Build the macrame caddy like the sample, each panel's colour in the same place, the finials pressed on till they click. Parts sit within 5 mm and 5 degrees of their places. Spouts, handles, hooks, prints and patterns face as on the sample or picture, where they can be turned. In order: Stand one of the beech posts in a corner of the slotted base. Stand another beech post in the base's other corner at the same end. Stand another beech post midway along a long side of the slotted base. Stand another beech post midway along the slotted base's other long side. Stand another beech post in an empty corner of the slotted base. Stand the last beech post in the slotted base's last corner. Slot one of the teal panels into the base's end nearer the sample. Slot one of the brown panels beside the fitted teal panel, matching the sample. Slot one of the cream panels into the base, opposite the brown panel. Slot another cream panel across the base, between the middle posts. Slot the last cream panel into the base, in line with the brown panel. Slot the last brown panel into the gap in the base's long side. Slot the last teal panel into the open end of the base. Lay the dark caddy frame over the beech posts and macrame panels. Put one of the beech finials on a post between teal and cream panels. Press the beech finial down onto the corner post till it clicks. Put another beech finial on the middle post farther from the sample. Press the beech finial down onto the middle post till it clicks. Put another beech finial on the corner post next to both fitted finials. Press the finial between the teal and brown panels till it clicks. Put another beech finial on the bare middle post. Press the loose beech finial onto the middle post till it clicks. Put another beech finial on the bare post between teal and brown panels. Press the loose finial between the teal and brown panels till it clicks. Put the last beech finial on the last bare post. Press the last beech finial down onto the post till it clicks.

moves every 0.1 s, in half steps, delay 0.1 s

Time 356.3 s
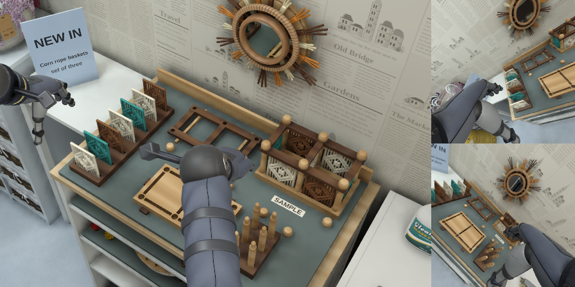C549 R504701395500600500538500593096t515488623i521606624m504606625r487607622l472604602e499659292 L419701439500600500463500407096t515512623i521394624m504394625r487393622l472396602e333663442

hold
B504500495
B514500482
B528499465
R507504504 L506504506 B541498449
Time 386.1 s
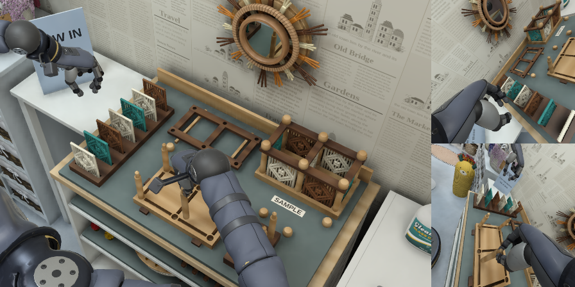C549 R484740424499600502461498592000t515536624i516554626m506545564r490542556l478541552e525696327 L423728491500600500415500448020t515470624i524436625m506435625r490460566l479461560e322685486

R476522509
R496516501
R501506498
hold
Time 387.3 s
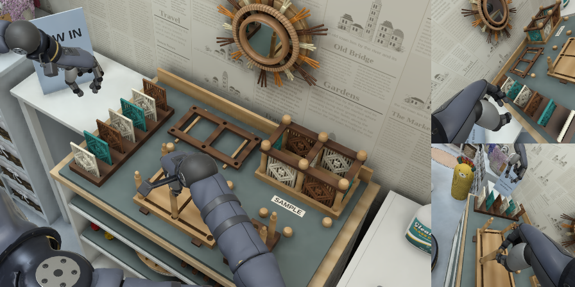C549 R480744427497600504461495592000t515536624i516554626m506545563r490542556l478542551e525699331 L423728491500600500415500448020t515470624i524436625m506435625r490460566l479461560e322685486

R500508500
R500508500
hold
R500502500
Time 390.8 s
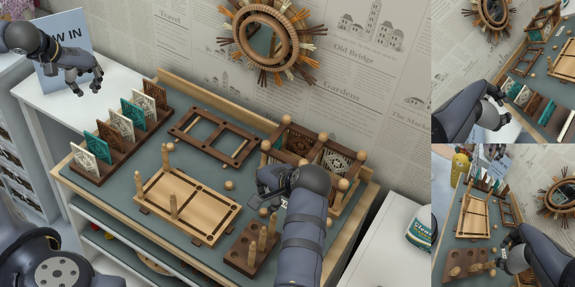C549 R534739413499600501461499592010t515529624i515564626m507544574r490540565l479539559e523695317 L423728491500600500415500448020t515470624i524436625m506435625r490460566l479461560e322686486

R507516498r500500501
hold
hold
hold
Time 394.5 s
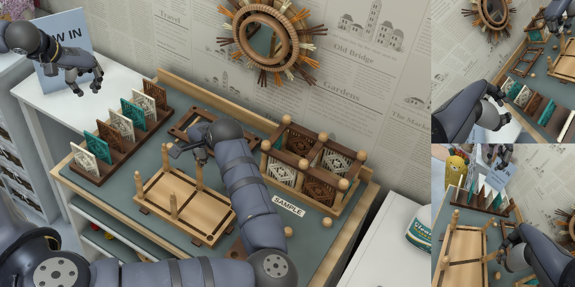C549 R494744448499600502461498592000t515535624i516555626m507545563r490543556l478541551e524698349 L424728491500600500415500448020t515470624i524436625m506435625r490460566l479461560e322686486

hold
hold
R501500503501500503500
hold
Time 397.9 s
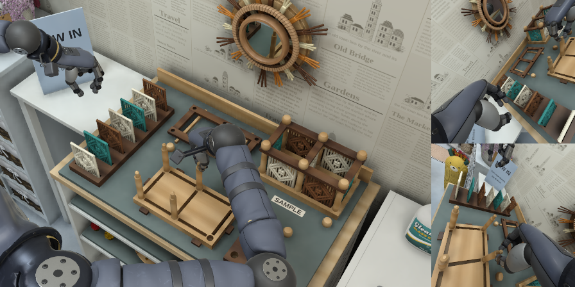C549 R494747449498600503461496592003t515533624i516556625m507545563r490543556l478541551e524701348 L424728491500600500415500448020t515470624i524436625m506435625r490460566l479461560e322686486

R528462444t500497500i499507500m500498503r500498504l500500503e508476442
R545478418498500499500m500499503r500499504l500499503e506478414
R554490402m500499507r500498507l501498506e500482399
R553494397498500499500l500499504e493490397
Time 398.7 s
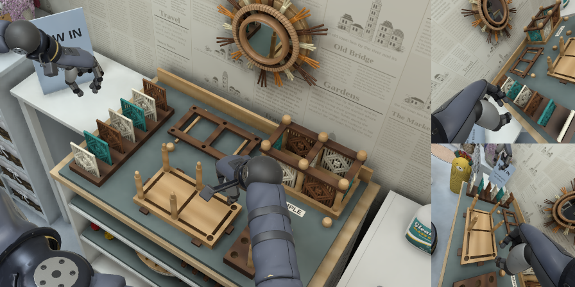C549 R512738417499600502462498592009t515529624i516564625m507543570r490541564l478540557e523694315 L423728491500600500415500448020t515470624i524436625m506435625r490460566l479461560e322685486

R550504407498500499500m500500502l500500501
R543512417m500500502r500500501
R528518446m500500502
R514522475
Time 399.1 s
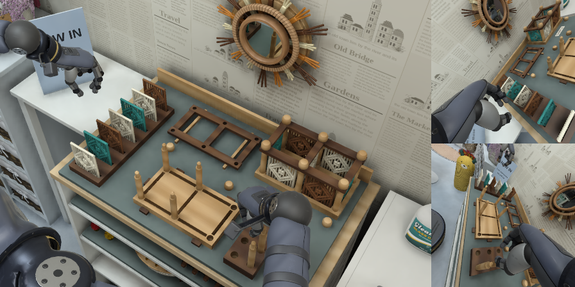C549 R522739397500600501462499592009t515529624i516564625m506543573r490541565l478540559e517691299 L423728491500600500415500448020t515470624i524436625m506435625r490460566l479461560e322685486

R506516495l501499501
R502508501
hold
hold
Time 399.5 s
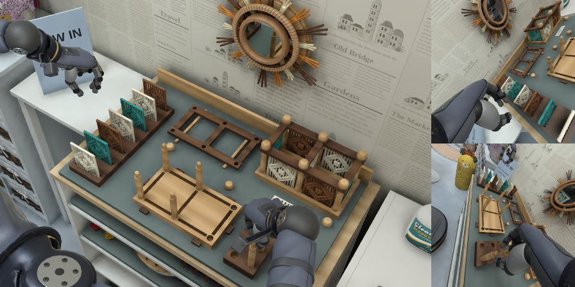C549 R524742394499600501461499592009t515529624i516564625m506543574r490541566l479539560e516691296 L424728491500600500415500448020t515470624i524436625m506435625r490460566l479461560e322685486

hold
hold
R498508499498498499500
R498516499
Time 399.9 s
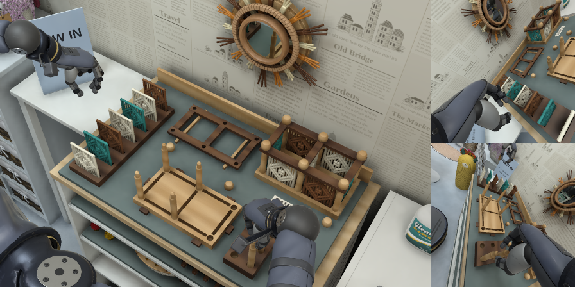C549 R524742394500600500461500592009t515529624i516564625m506543574r490541566l479539560e516691297 L423728491500600500415500448020t515470624i524436625m506435625r490460566l479461560e322685486

R498524499
R500528500t500503500i500496500
R500524500t500504500i500495500
R500514500i500495500
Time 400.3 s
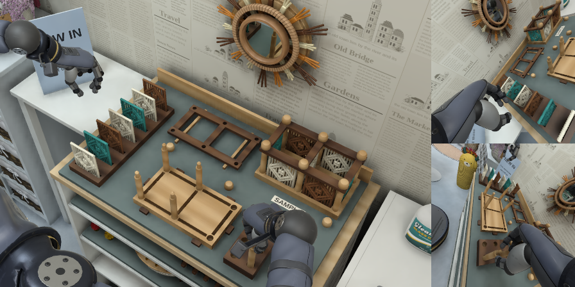C549 R524747394500600500461500592007t515531624i516562626m506543574r490541566l479539560e516692297 L423728491500600500415500448020t515470624i524436625m506435625r490460566l479461560e322685486

R500506500t500503500i501495500
Rt500503500i501495500
Rt500503500i501495500
Rt500499500i500498500
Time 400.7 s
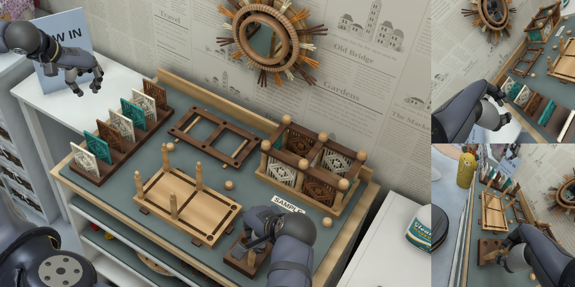C549 R524749394500600500461500592001t515534624i516557626m506543574r490541566l479539560e516692297 L423728491500600500415500448020t515470624i524436625m506435625r490460566l479461560e322685486

Rt500503499i500495498r500500499l500500499
R500498500t500508497i501491496m500500497r500500497l500500498
R500490500t501512496i502490495l501500497
R498478499i502491496m500500497r500500497
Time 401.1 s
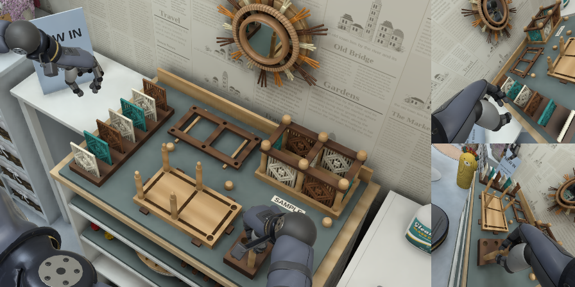C549 R524748394500600500461500592000t515534624i516555625m506543572r490540564l479539558e516692297 L424728491500600500415500448020t515470624i524436625m506435625r490460566l479461560e322685486

R497462501m500500497r500500497l501501497
R492454506i501490497m500500497r500500497
R469460526m500500497r500500497l500500498
R444476545m500500497r500500497l500500498
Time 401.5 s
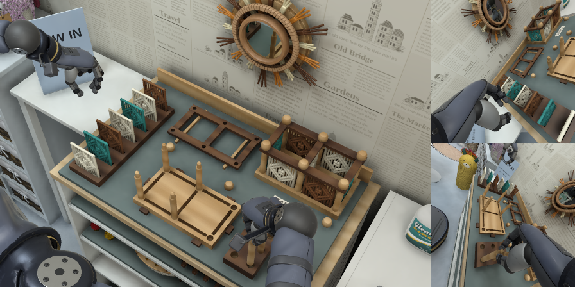C549 R523741395500600500461500592000t515535623i516555625m506544569r490540561l479540555e516691297 L423728491500600500415500448020t515470624i524436625m506435625r490460566l479461560e322685486

R429490557502500501500e519504540
R424500560m500500497r500501497l500501498e520506544
R430510556502500501500e519510546
R441518547504500501500e515512545
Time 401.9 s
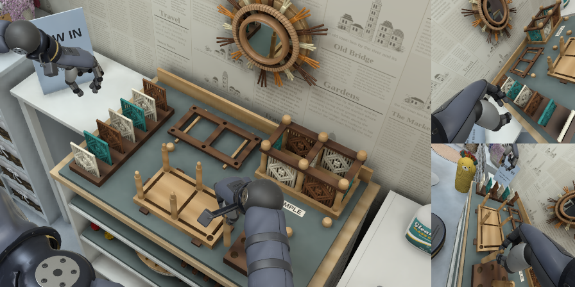C549 R508739406500600500461500592000t514535623i516555625m506544566r490541558l479540553e520692305 L423728491500600500415500448020t515470624i524436625m506435625r490460566l479461560e322685486

R464522528t503510497m500501498r499501499l500501499
R484520512
R496514501
Rr500501499l500501499
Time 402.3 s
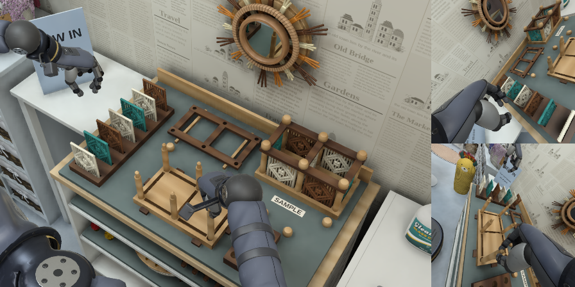C549 R501743412499600502461498592000t515535624i516555625m506545564r490542557l478541552e522694311 L423728491500600500415500448020t515470624i524436625m506435625r490460566l479461560e322686486

hold
hold
hold
R501500503501500503500
R503500503
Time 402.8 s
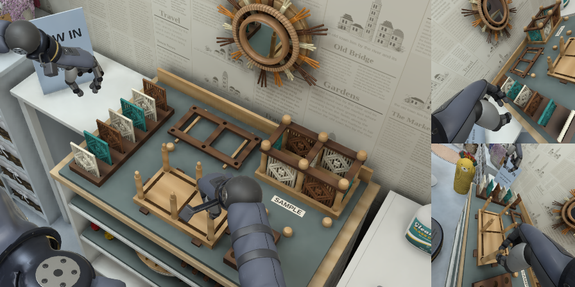C549 R501744412499600502461498592000t515535624i516555625m506545563r490542556l478542551e522695311 L423728491500600500415500448020t515470624i524436625m506435625r490460566l479461560e322686486

R501502503501500503500
R499504502
R500506500
R500506500
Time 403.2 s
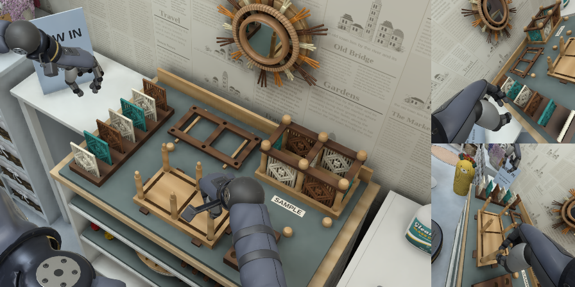C549 R501744412497600503461496592000t515535624i516555625m506545563r490542556l478542551e522695311 L423728491500600500415500448020t515470624i524436625m506435625r490460566l479461560e322686486

R500508500
R500510500
hold
hold
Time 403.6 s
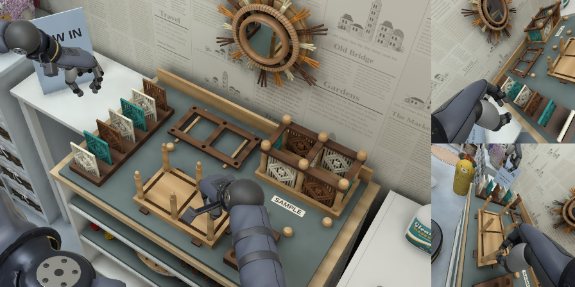C549 R501746412497600503461496592000t515535624i516555625m506545563r490542556l478542551e521696311 L423728491500600500415500448020t515470624i524436625m506435625r490460566l479461560e322686486

hold
R501512496
R500520494
R500526494
R501526496
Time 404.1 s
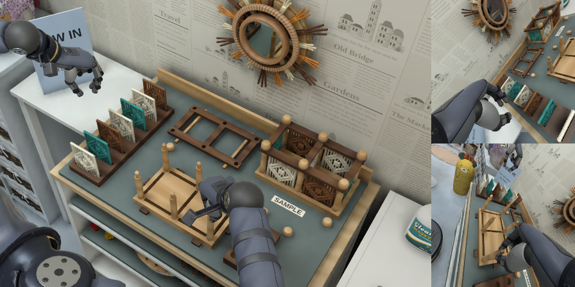C549 R501747412498600503461496592000t516535624i516555625m506545563r490542556l478542551e521696310 L423728491500600500415500448020t515470624i524436625m506435625r490460566l479461560e322686486

R501530496
R502534494
R502528494
R502524494497500501500t500510497m500500499r500501500
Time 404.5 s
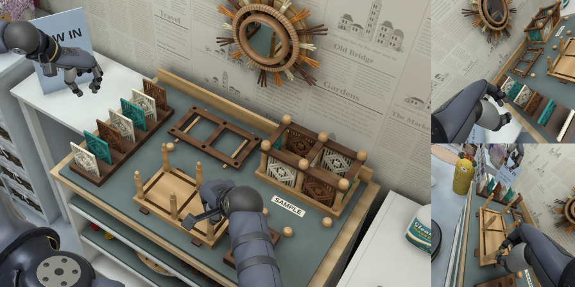C549 R501750412498600504461495592000t516535623i516555625m506545563r490542556l478542551e521697310 L423728491500600500415500448020t515470624i524436625m506435625r490460566l479461560e322686486

hold
hold
hold
R503512499t500505499i501495498
R501500503t501500500i500499500
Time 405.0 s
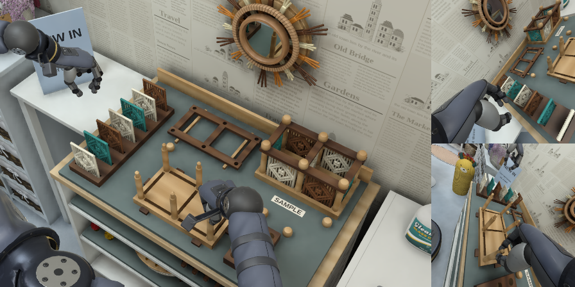C549 R501750412497600505461495592000t515535623i516555625m506545563r490543556l478542551e521697310 L423728491500600500415500448020t515470624i524436625m506435625r490460566l479461560e322686486

R501490503t500498500i500501500
R502478501t500497500i500503500
R504462499t500497500i500504500
R512452495t500497500i499504500
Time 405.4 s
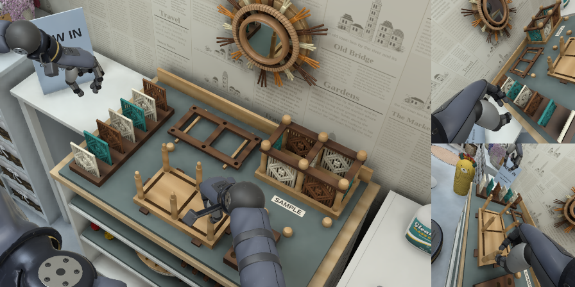C549 R501746412497600503461496592004t516532624i516557625m506545563r490543556l478542551e521696311 L424728491500600500415500448020t515470624i524436625m506435625r490460566l479461560e322686486

R540460485498500499500t500499500i499505500m500500502r500499502l500499501
R572472477496500499500i499505500m500499505r500498503l500498504
R591484472497500497500t500499500m500499508r500498507l501497504
R594492469497500497500m500500505r500500504l501499505e496486486
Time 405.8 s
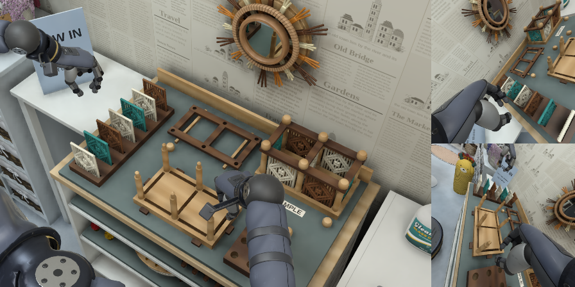C549 R512739409498600502461498592008t516531624i515563625m506544566r490542558l478540553e521694308 L423728491500600500415500448020t515470624i524436625m506435625r490460566l479461560e322686486

R587504471m500500502r500499503
R572510477497500497500m500500502r500500502l500500503
R545520485m500500502l500499502
R521520494m500500502r500500502l500500502
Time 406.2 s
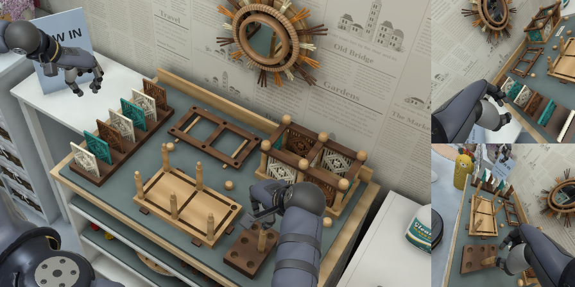C549 R529740403500600500461500592009t516530624i515564625m506544570r490541563l478539557e520692307 L423728491500600500415500448020t515470624i524436625m506435625r490460566l479461560e322685486

R506514500m500500502r500500502
R500506500m500500502
Rm500500502r500499501
Rm500500502r500499501
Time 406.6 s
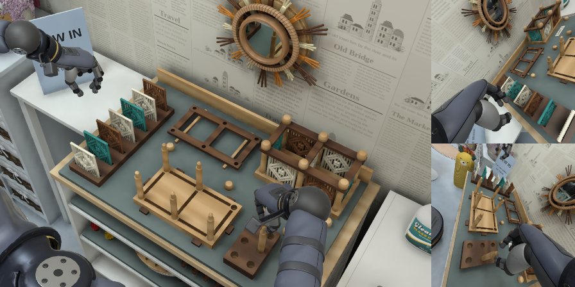C549 R531742403500600499461501592009t516530624i515564625m507543573r490541565l478539559e520693307 L423728491500600500415500448020t515470624i524436625m506435625r490460566l479461560e322685486

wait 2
R500508500
R500516500502500501500
R500524500
R500526500t499502501i500496500
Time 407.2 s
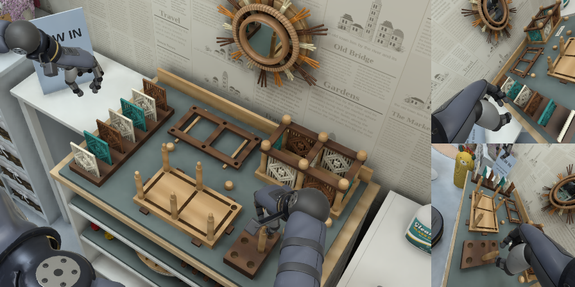C549 R530744403500600500461500592009t516530624i515564625m507543574r490540566l478539559e520694307 L423728491500600500415500448020t515470624i524436625m506435625r490460566l479461560e322685486

R500522500t499503501i500495500
R500514500t500504500i501495500
R500506500t500505500i501495500
Rt500505500i501495500
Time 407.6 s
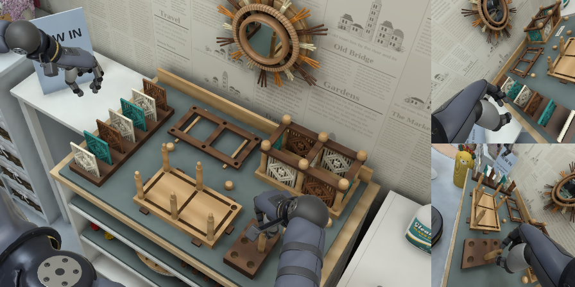C549 R531748403500600500461500592005t515532625i516560626m507543574r490540566l478539559e520695307 L424728491500600500415500448020t515470624i524436625m506435625r490460566l479461560e322685486

Rt500504500i500495500
Rt500501500i500498500
Rt501505498i501495498m500500499r500500499
Rt501510496i502491496m500500497r500500497l501500498
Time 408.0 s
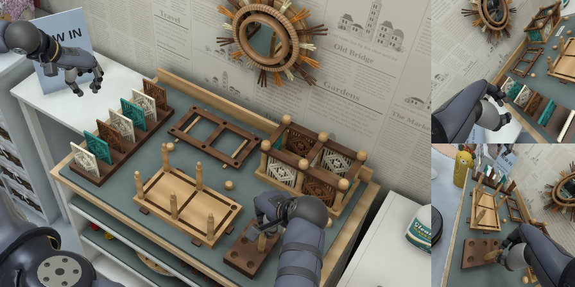C549 R531749403500600500461500592000t515535625i516557626m507543574r490540566l478539559e520695307 L423728491500600500415500448020t515470624i524436625m506435625r490460566l479461560e322685486

R500488500t501511496i502490496
R498474499t501511497i502490497m500500497r500500497l501500497
R496458505i501489496m500500497r500500497
R493452517m500500497r500500497l500500498
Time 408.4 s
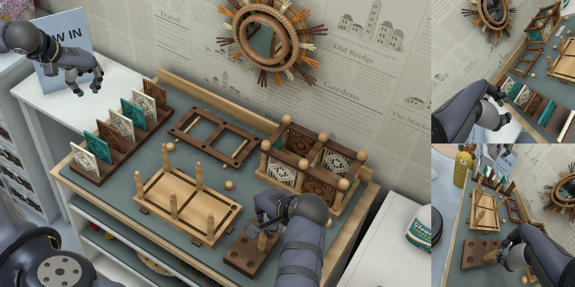C549 R530746403500600500461500592000t515536624i517556625m507544571r490540563l479540557e520694307 L424728491500600500415500448020t515470624i524436625m506435625r490460566l479461560e322685486

R479462546m500500497r500500497l500500498
R466478575502500501500t501511496m500500497r500500497l500500498
R458494594m500500497l500501498e521506574
R457502598502500501500m500500497r500501498l500501498e519502579
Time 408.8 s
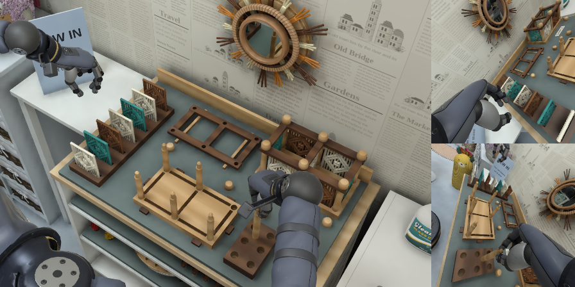C549 R526738412500600501461499592000t515536624i516555625m507544567r490540559l479540554e522694314 L423728491500600500415500448020t515470624i524436625m506435625r490460566l479461560e322685486

R458510587
R465516573502500501500m500501497r499501498l500501498
R477522547
R489524522
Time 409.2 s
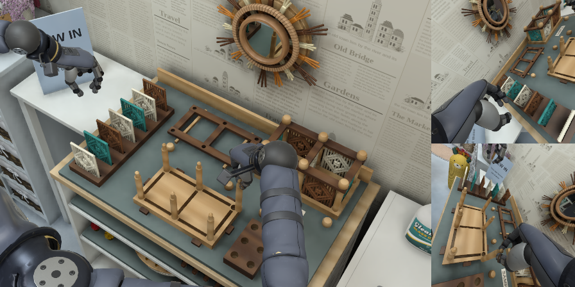C549 R517740431499600501461498592000t515536624i516556625m507544564r490541557l478541552e525696330 L423728491500600500415500448020t515470624i524436625m506435625r490460566l479461560e322686486

R498516506r500502499
R500504500
hold
hold
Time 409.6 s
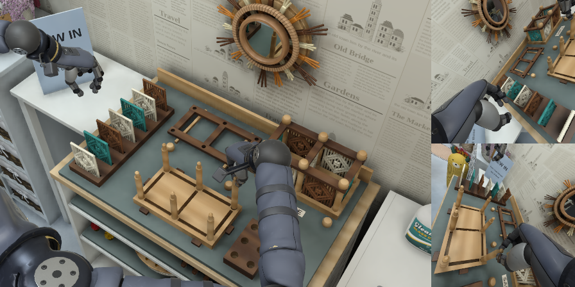C549 R516744433499600502461498592000t515536624i516556625m507545563r490542556l478541551e525697332 L424728491500600500415500448020t515470624i524436625m506435625r490460566l479461560e322686486

hold
R502502501502500501500
R504504501501500503500
R502506501
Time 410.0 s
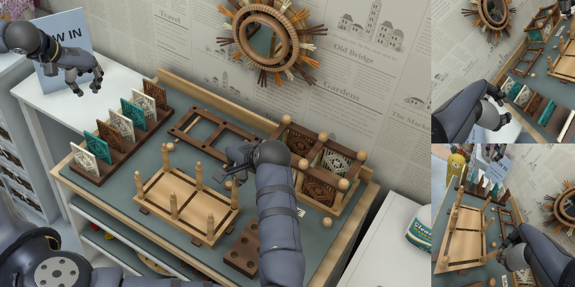C549 R516744433499600503461497592000t515536624i516556625m507545563r490542556l478541551e525697332 L423728491500600500415500448020t515470624i524436625m506435625r490460566l479461560e322686486

R500508500
R500510500
R500508500
R498506499
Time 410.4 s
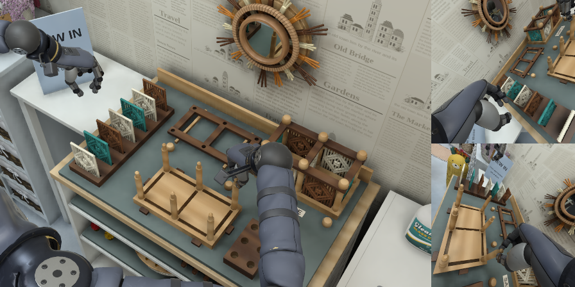C549 R516745434498600502461497592000t515536624i516556625m507545563r490542556l478541551e525698332 L423728491500600500415500448020t515470624i524436625m506435625r490460566l479461560e322686486

hold
hold
hold
R501512498
R501520496
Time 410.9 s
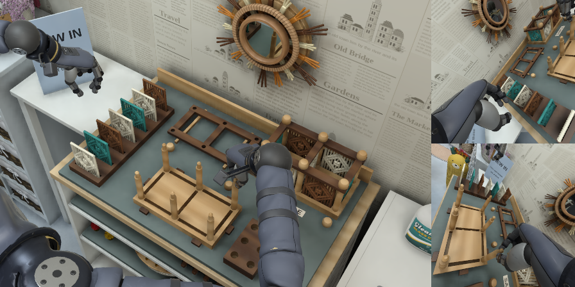C549 R516746434498600503461497592000t515537624i516556625m507545563r490542556l478541551e525698332 L423728491500600500415500448020t515470624i524436625m506435625r490460566l479461560e322686486

R502524494
R502528494
R501534496
R503536497
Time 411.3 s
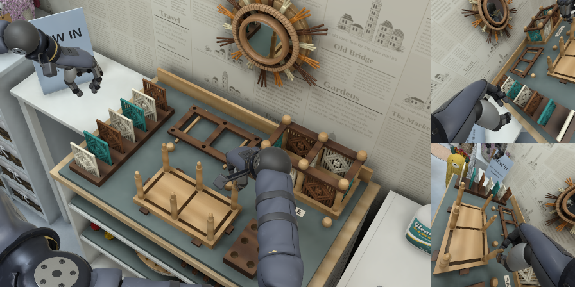C549 R516748433498600504461496592000t515536624i516555625m507545563r490542556l478541551e525700332 L423728491500600500415500448020t515470624i524436625m506435625r490460566l479461560e322686486

R503534497
R502532494
hold
hold
